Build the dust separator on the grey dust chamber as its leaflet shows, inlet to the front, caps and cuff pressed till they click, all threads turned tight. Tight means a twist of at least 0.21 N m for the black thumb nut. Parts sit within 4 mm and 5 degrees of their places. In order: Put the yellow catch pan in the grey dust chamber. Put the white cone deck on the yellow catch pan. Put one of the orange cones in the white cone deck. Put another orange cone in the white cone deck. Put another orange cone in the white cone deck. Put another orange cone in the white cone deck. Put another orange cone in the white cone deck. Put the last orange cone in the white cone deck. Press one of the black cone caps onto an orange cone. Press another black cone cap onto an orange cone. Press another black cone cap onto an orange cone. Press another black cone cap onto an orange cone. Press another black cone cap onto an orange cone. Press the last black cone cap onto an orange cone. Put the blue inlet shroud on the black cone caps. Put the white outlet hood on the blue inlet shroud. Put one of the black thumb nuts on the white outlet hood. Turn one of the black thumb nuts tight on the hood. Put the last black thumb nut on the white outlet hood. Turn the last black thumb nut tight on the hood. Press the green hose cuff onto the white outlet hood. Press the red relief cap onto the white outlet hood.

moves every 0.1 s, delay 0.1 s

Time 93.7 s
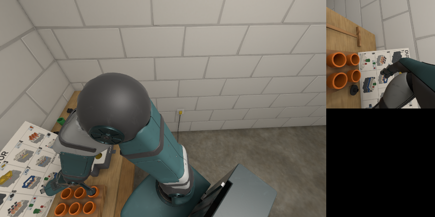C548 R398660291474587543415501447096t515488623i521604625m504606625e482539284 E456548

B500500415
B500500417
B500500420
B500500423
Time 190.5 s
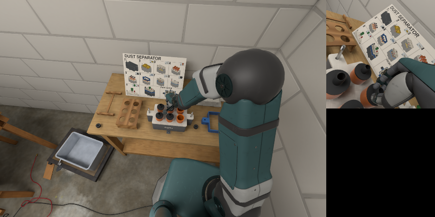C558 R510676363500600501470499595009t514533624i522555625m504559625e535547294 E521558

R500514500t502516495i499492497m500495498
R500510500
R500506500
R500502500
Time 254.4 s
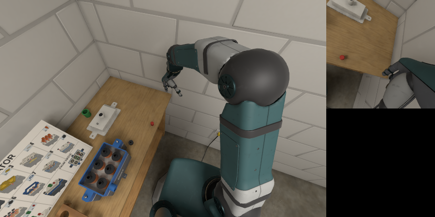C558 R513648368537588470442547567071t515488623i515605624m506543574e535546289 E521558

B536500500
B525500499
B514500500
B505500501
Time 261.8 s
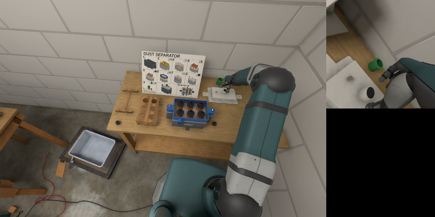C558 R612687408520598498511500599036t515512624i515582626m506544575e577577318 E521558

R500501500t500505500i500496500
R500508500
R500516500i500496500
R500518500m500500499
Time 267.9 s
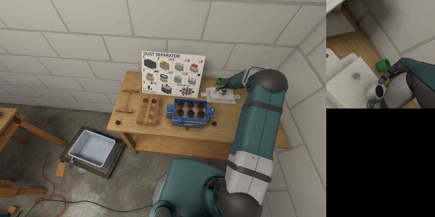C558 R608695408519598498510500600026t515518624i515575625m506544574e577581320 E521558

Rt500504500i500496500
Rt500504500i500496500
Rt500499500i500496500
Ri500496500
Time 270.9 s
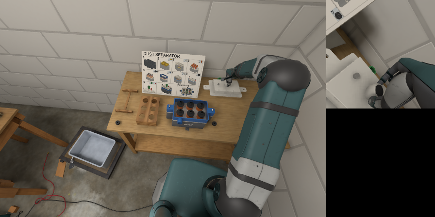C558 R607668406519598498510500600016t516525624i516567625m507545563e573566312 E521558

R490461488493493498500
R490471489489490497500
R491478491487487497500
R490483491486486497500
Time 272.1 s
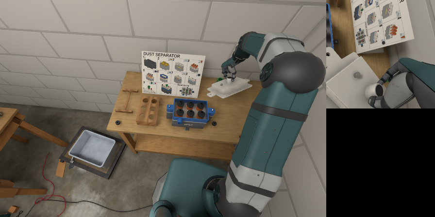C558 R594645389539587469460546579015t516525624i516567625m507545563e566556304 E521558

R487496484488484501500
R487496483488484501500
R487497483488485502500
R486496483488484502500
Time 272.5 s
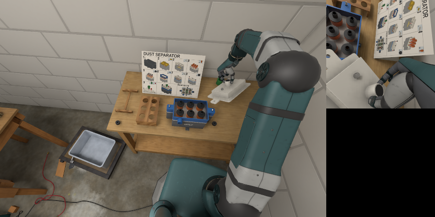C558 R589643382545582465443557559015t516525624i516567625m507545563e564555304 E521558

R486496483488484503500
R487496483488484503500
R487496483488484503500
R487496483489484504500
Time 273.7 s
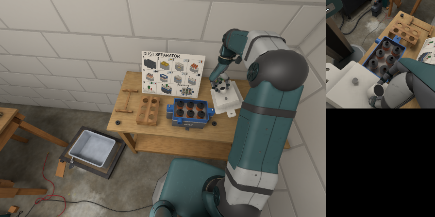C558 R577640366555575464419559500015t515526624i516567625m507545563e559556306 E521558

R494497493495493502500
R489496487492488504500
R486496484490485506500
R486495482489485506500
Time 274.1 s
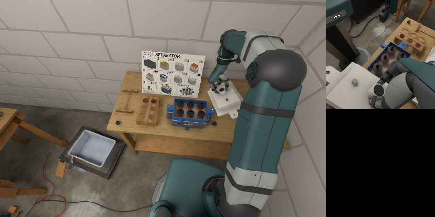C558 R575639363556575464418555487015t515526624i516567625m507545563e558555306 E521558

R487495482489485507500
R488495483489485507500
R487495484489485508500
R487496485489486508500
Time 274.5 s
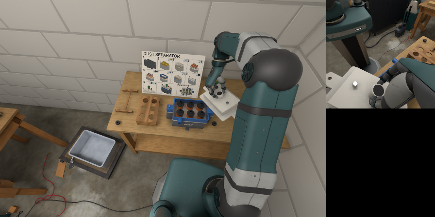C558 R569637356556576466418542461015t514526624i516567625m507545563e556555305 E521558

R488496487489486508500
R489497488489487509500t504512497
R489497490488487509500
R489497491488487509500
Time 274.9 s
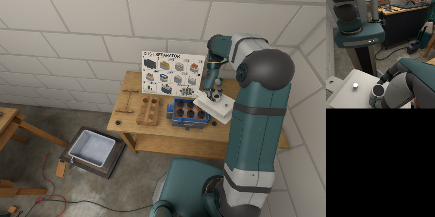C558 R564637350553577465424524439015t514526624i516567625m507545563e553556307 E521558

R489498493489487510500
R489499494490487510500
R487499495494487510500
R486499496498487511500
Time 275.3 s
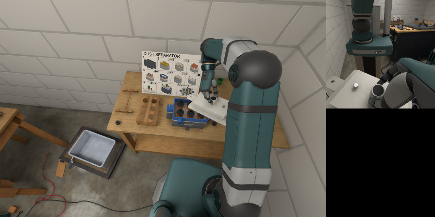C558 R559636348548579463435504424015t516526624i516567625m507545563e551559309 E521558

R484500498502486512500
R484501502504485512500
R484503507505485512500
R485505511505485512500
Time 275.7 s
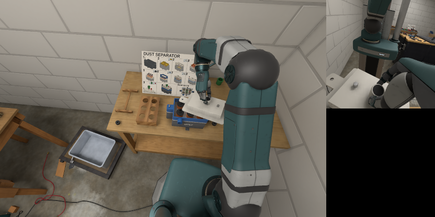C558 R552637348541588475453497412015t516526624i516567625m507545563e547557307 E521558

R486506513505486512500
R488507514505486512500
R489508513505485512500
R490510512505486512500
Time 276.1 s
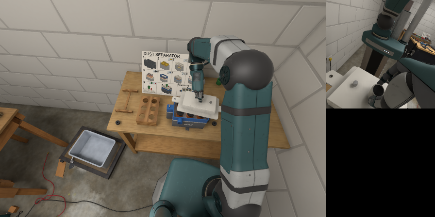C558 R546641354529595489473497404015t516525624i516567625m507545563e544557307 E521558

R489517512503489509500
R489523512502492505500
R493524508
R497519503
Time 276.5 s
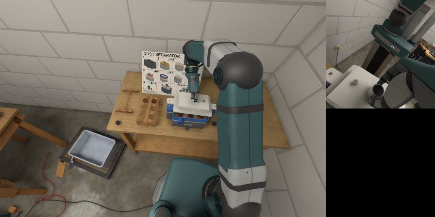C558 R541649359520598496488498401015t517525624i516567625m507545563e542560310 E521558

R500510500t500513497
hold
R501499500
hold
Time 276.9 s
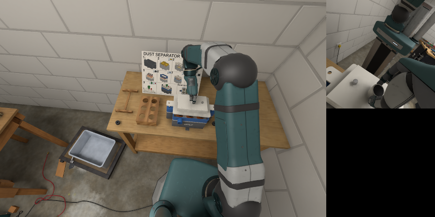C558 R541653360520598496488499401015t516526624i516567625m507545563e541562312 E521558

hold
hold
R501500499502500501500
R503500499503500501500
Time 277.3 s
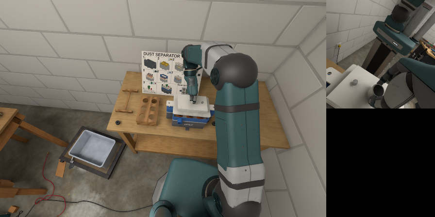C558 R541653360519598497488499401015t516526624i516567625m507545563e541562312 E521558

R504500499503500501500
R503500499503501501500
R502500499
R501499499
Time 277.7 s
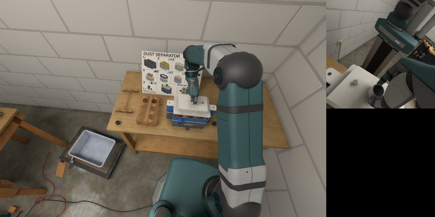C558 R542654360518598501488504401015t516526624i516567625m507545563e542560310 E521558

R500499500500500500500
R500499500
hold
R499501500
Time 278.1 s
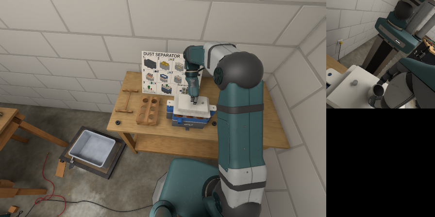C558 R542654359518598501488504401015t516526624i516567625m507545563e542560310 E521558

R498504500500501499500
R498504500
R499501500
hold
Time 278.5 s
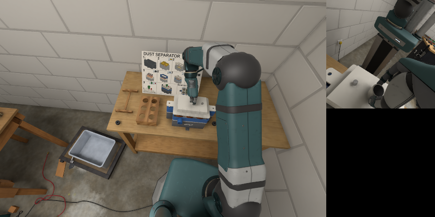C558 R542656360520598501487504401015t516526624i516567625m507545563e542561311 E521558

hold
R501499500
R502500499
R502503499
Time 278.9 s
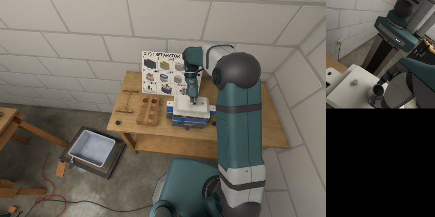C558 R542656360519598501487504401015t516526624i516567625m507545563e542561311 E521558

R501504499
R501503500
hold
hold
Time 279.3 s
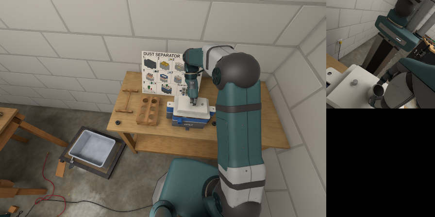C558 R542658360519598501487504401015t516526624i516567625m507545563e542561311 E521558

hold
R500502499
R500505499
R500507500
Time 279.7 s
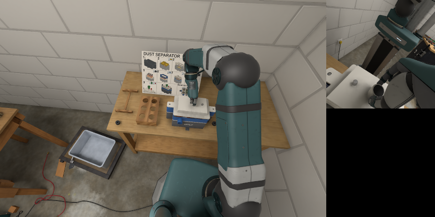C558 R542659359519598501487504401015t516526624i516567625m507545563e542562312 E521558

R500506500
R500503500
hold
hold
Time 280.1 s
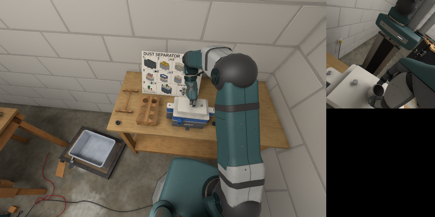C558 R542661360519598501487504401015t516526624i516567625m507545563e542563313 E521558

R500502500
R500505500
R500504500
hold
hold
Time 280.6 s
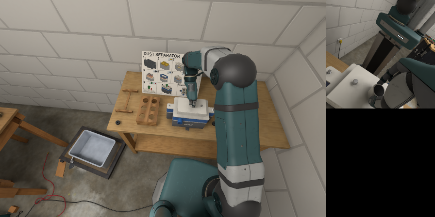C558 R542662360519598501487504401015t516526624i516567625m507545563e542563313 E521558

R499502501
R498502501
R500502500
R502503499
R501501499
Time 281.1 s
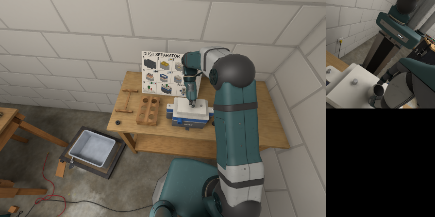C558 R542663360520598501487504401015t516526624i516567625m507545563e541564313 E521558

R500501499
R500502500
R501502501
R501502501
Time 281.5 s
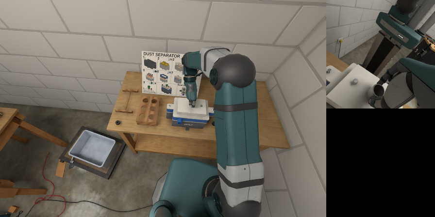C558 R542663360519598501487504401015t516526624i516566625m507545563e542564313 E521558

hold
R500502500
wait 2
R501504500t500509498i501490497
Rt500503499i500496499
Rt500499500i500501500
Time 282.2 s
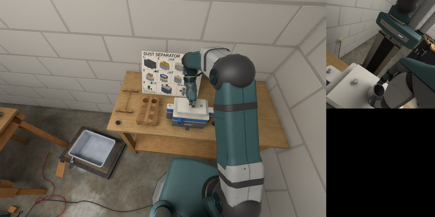C558 R542663360519598501487504401015t516525624i516566625m507545563e542564314 E521558

Rt500497500i500504500
Rt500495500i500505500
R500500500t500494500i500507500m500499505
Rt500497500i500505500m500499506
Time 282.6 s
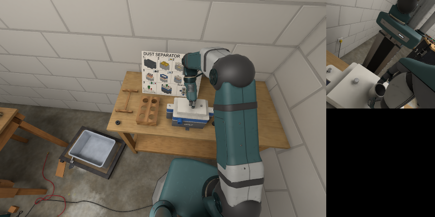C558 R542664360519598501487504401021t516522624i516571625m507545563e542564314 E521558

Rm500500507
Rm500500506
Rm500500505
hold
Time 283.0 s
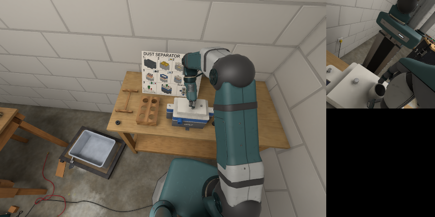C558 R542664360519598501487504401025t516519624i516575625m507544571e542564314 E521558

Rm500500502
hold
R500499500
R500492500
R500484500
R500481500
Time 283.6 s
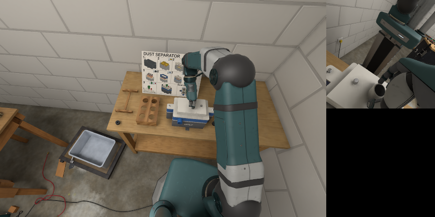C558 R542663360519598501487504401025t516519624i516575625m507544574e542564313 E521558

R500484500
R500491500
hold
hold
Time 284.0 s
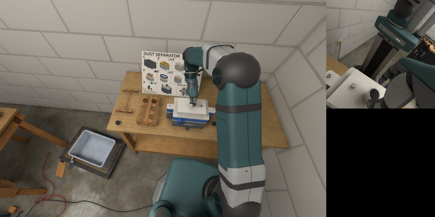C558 R542656360519598501487504401025t516519624i516575625m507544574e542561311 E521558

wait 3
Rt499496501i500504501m499500504
Rt499487502i501515502m499501521
Rt499477501i504525501m498522543
Rt500474498i505525498m498555545
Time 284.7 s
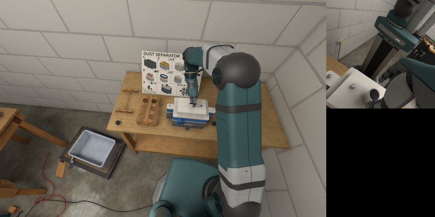C558 R542656360519598501487504401037t515512626i516584627m506543586e542561311 E521558

Rt501480497i505517497m499554530
Rm500541510
Rm500520501
hold
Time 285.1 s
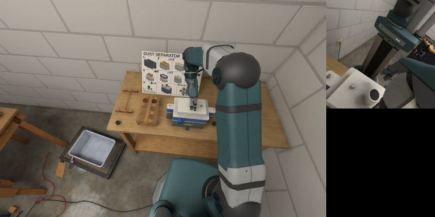C558 R542656360519598501487504401096t515488623i521605625m504600626e542561311 E521558

Rm500504499
R501496500t500514501i500490501m500490499
R505487499500501500500t500512501i500488501m500488499
R509481497501503499500t500515501i500487501m500488500
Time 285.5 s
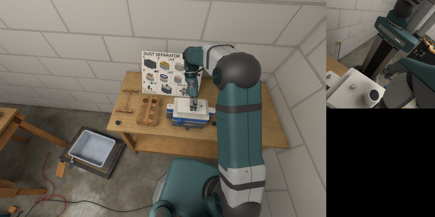C558 R542655360519598501487504401091t516494624i521600626m504601625e542561311 E521558

R512481495503507497500t499512500i500489500m500488500
R511485496505510495500t500512500i500489500m500488500
R507491497507512493500t500505500i500490500m500489500
R504495498508514492500t500504500i500496500m500495500
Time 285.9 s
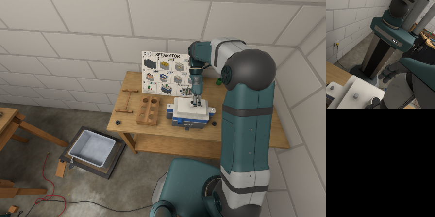C558 R547648358524597504476510403061t515509624i521585626m504586625e544556307 E521558

R503496497508515492500m500500501
R504496498509516492500t500507500i500498500m500499500
R504496498509516493500t500501500i500499500m500499500
R505496498508516493500t500505499i500495499m500496499
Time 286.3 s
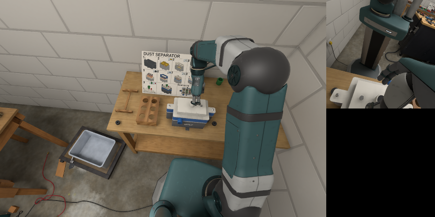C558 R549646358537592509458525413054t515513624i521582626m504583625e545551302 E521558

R505496498508516494500t500499500i500500499m500499500
R506497498508517494500t500499500
R506496498508517495500i500502500
R506496498508517495500
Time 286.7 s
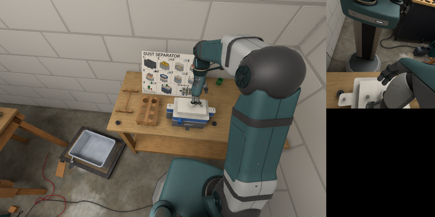C558 R551645357547588509441539429052t515514624i521581625m504581625e546548297 E521558

R506496498508517496500
R506497499508517496500
R506497499507517496500
R507496499507517497500
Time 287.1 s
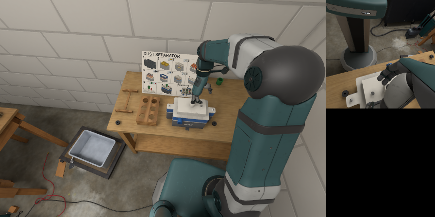C558 R554643356555583506429550451053t515513624i521581625m504581625e548545292 E521558

R507496499507517497500
R507496498507518497500
R508496498507518498500
R508496499508518498500
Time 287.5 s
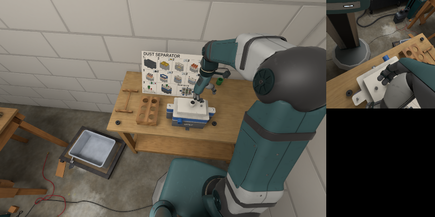C558 R557642355559581500422557475053t515513624i521581625m504581625e549542288 E521558

R508496499507518498500
R508496499507518499500
R508496499507517499500
R508496499507517499500
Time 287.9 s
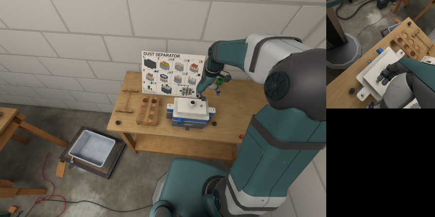C558 R560640355560580492420560502053t515513624i521581625m504581625e551540284 E521558

R508496498507518500500
R508496498507518500500
R508496499507518500500
R508497499507518501500
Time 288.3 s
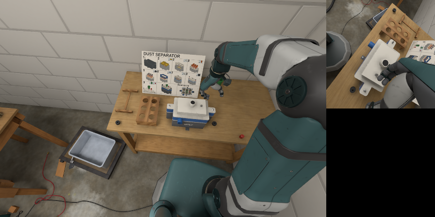C558 R563638354557581485425559529053t515513624i521581625m504581625e552538279 E521558

R508498499507518501500
R507499499506515501500
R504499499504508501500
hold
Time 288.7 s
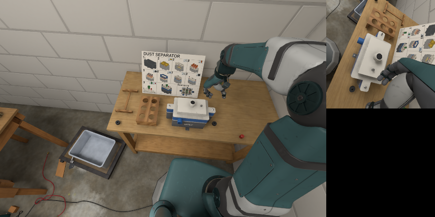C558 R566638353552583480433554551053t515513624i521581625m504581625e553537275 E521558

R501500500500500500500
hold
R502500500501503500500
R504499499504509501500
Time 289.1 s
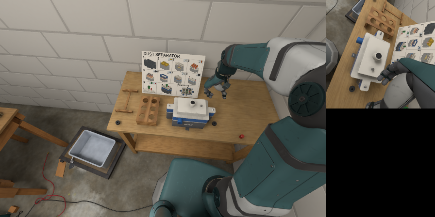C558 R566638353552583480434554552053t515513624i521581625m504581625e553536274 E521558

R506499499506515502500
R508500499507518502500
R508500498507518503500
R508501498507518503500
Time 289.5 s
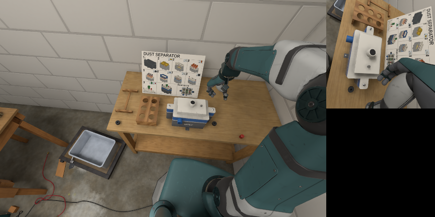C558 R569638353545586476445547569053t515513624i521581625m504581625e553535272 E521558

R508501498508517503500
R508502498508517503500
R508503498508517504500
R508503498508517504500
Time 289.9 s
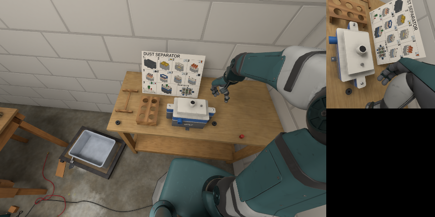C558 R571639352535591476464537585053t515513624i521581625m504581625e554534267 E521558

R508503498508517504500
R508504498508517504500
R507505497508517505500
R507506497508517505500
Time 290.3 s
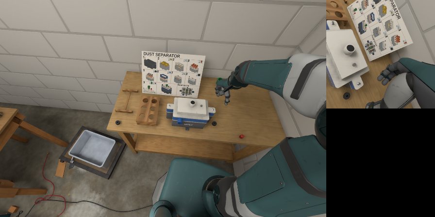C558 R574640351523595479484525596053t515513624i521581625m504581625e554534264 E521558

R507507497508516505500
R507507497509516505500
R507507497509516505500
R507508497509516506500
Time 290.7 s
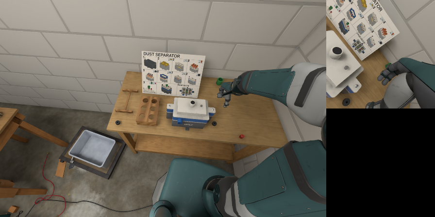C558 R576643350512598487507512599053t515513624i521581625m504581625e554533262 E521558

R507511497509516506500
R508514497509515506500
R510523496507512504500
R511538496504508502500
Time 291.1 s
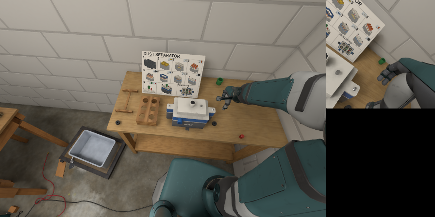C558 R579648350501600498528502596053t515513624i521581625m504581625e555533262 E521558

R511551496501504501500
R510557497500503500500
R508558498
R505557498
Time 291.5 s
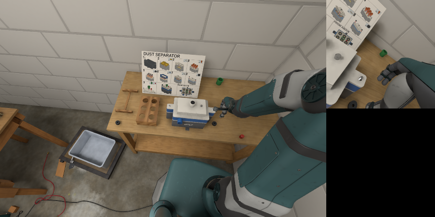C558 R582670348500600500534500594053t515513624i521581625m504581625e561538278 E521558

R504555499500501500500
R502550499
R501543499
R501531499
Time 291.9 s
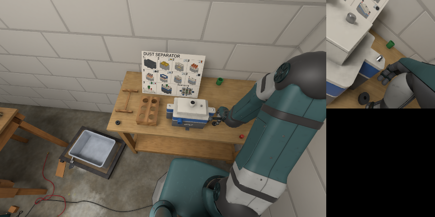C558 R584692348499600499535501594053t515513624i521581625m504581625e569552298 E521558

R501520499
R500509500
hold
R500500500
